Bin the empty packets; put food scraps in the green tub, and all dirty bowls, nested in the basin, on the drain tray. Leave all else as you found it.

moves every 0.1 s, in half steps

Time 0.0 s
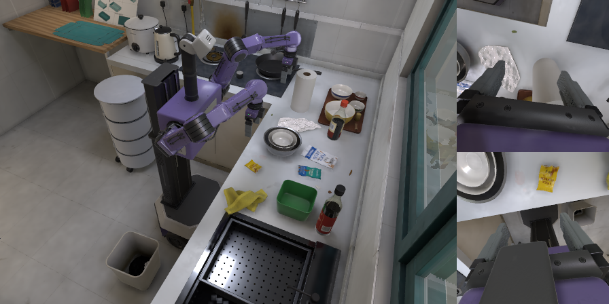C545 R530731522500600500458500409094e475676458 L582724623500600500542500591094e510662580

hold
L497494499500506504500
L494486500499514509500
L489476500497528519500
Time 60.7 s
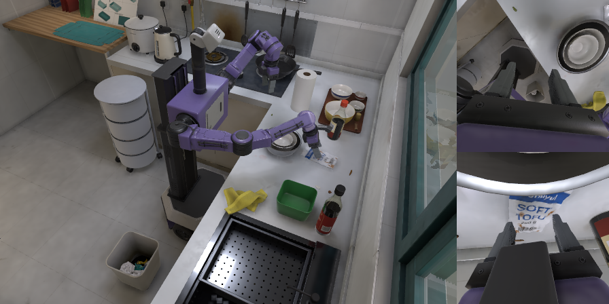C545 R617769523546588491520500598068e517724491 L552715582500600500535500406059e543688661

R522542496
R517534495
R510520498
R506510498500500500490
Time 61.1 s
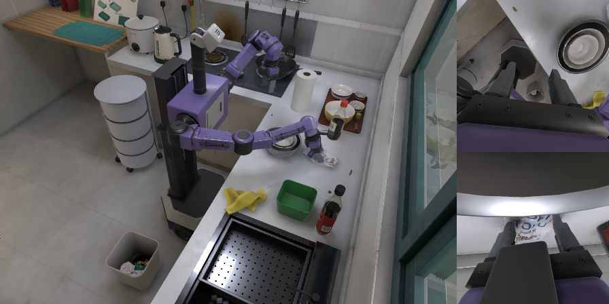C545 R621776522546588491520500598068e518728495 L552715582500600500535500406059e543688661

R502508499500500500490
R504508500500500500490
R504508500500500500490
R503508501501500502490
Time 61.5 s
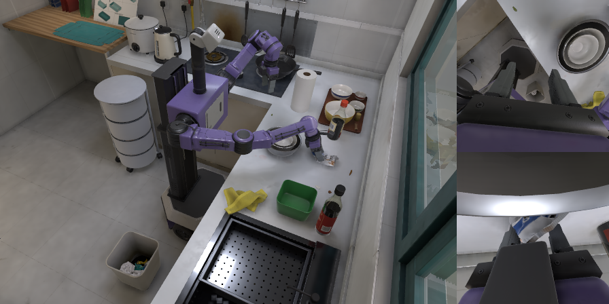C545 R621776522546588490520500598049e518728496 L552715582500600500535500406059e543688661

R502508499501502502490
R500508500501502502490
R500508500500500500490
R499508498500500500490
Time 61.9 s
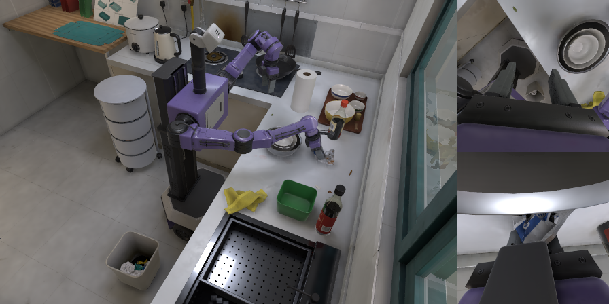C545 R622776523546588490520500598031e518728497 L552715582500600500535500406059e543688661

R501508497501500502490
R501508497501500502490
R500508500501500502490
R500508500500500500493
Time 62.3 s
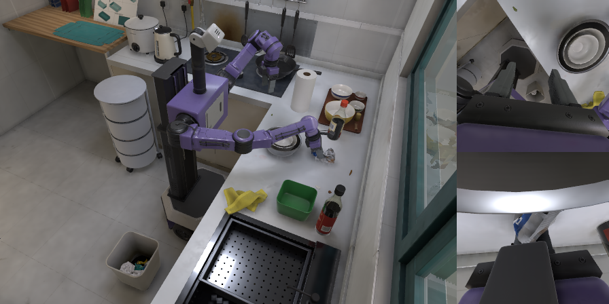C545 R622776523546588490520500598014e518728497 L552715582500600500535500406059e543688661

hold
hold
hold
hold
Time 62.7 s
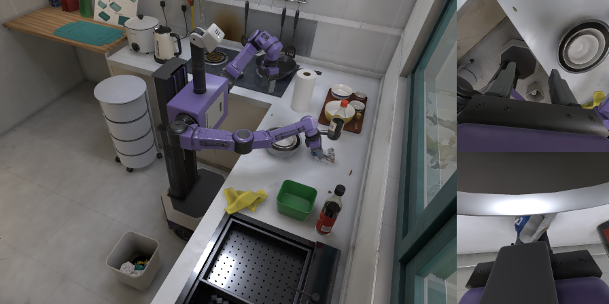C545 R622776523547588490520500598010e518728496 L552715582500600500535500406059e543688661

R499508498501500502496
R499504498501500502509
R493486499501500502497
R487462501
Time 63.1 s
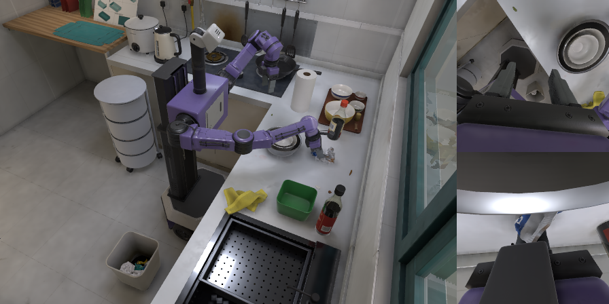C545 R621775522546588491520500598006e518727496 L552715582500600500535500406059e543688661

R480430504
R476414505
R476416505
R482432503
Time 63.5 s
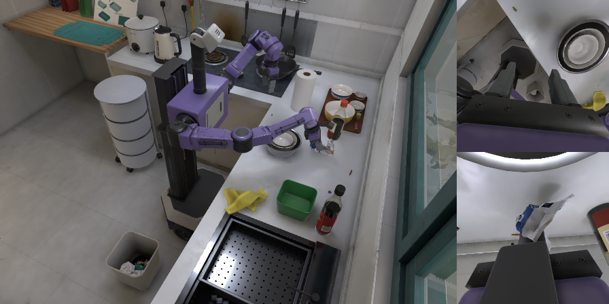C545 R617762523546588491520500598003e517720492 L552715582500600500535500406059e543688661

R490460502500500500496
hold
R498498501
R500500500500500500509
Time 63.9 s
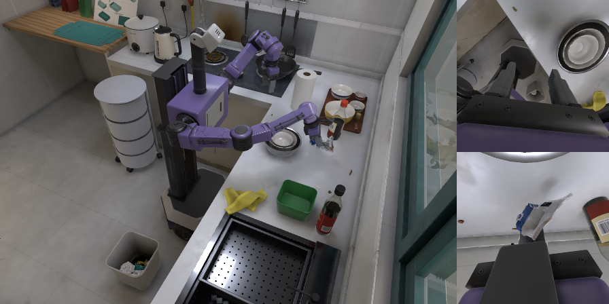C545 R616757524546588491520500598002e516717491 L552715582500600500535500406059e543688661

hold
hold
hold
R502482484506492498500e493504477
R502460467512482493500e486504449
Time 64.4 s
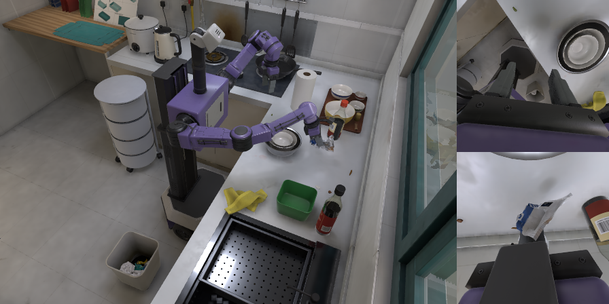C545 R616755522547588493517498599003e516717490 L552715582500600500535500406059e543688661

R496430441521466487500e471504412
R484410427527454483500e457508392
R459396419532444478500
R432396422533440476500
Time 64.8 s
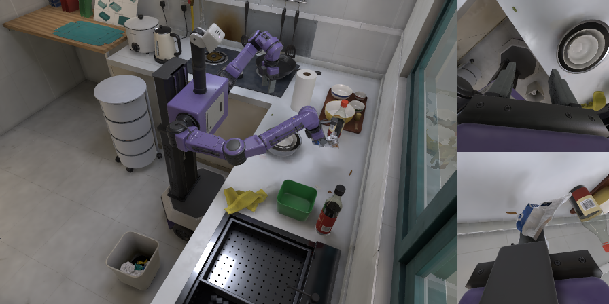C545 R612739510554581523487481597003e509718472 L552715582500600500535500406059e543688661

R400406428533438476500
R374420434530440477500
R350440444527444481500
R336460451523448482500
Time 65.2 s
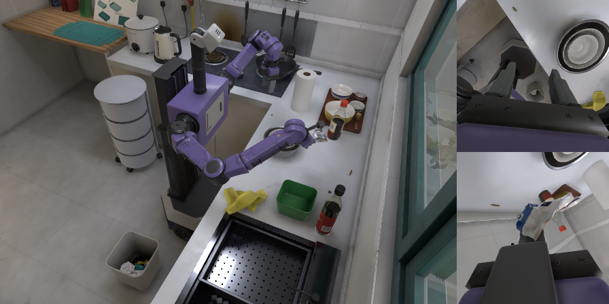C545 R589725498551566556451470581003e491725450 L552715582500600500535500406059e543688661

R329482461518452486500
R325498467515456490500e363534438
R323516472510460494500e353508449
R324528476509462496500e345498463
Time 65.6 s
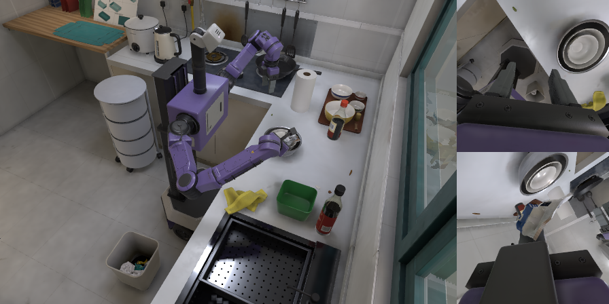C545 R557725491539557572429468563003e466731438 L552715582500600500535500406059e543688661

R326542479506462498500e343490479
R327552481506464500500e345486495
R329562482503464501500
R332570483501464502500
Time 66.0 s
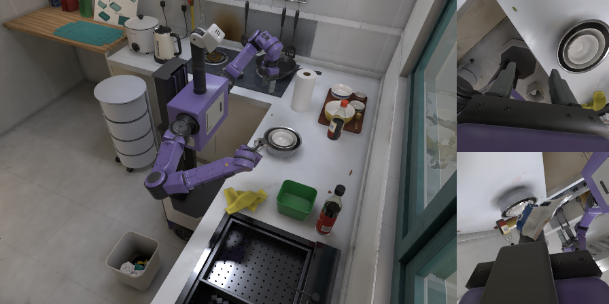C545 R526734487524554581417468546003e436729436 L552715582500600500535500406059e543688661

R337578486499464503500
R339586485497464503500
R341592486496462506500
R343598485493460505500e413460552
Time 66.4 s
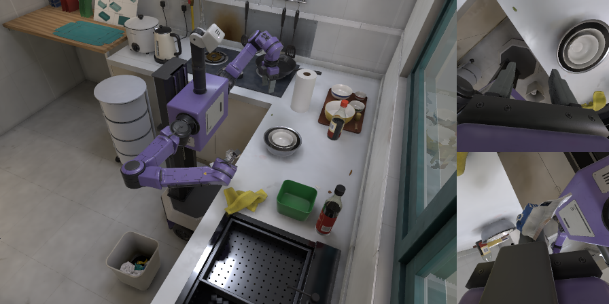C545 R500748485508555583410468530003e412723444 L552715582500600500535500406059e543688661

R348602486493458505500e429456550
R351608484491458506500e443456546
R355612483491456506500e459458538
R357616482489454504500e476458531
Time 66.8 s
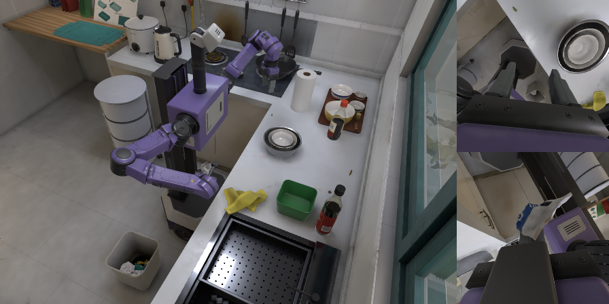C545 R470770482483560579406467505003e401715453 L552715582500600500535500406059e543688661

R359618481489454504500e489460522
R363622480487452505500e500466511
R367624480486450503500e511476500
R369628479486450503500e518488491
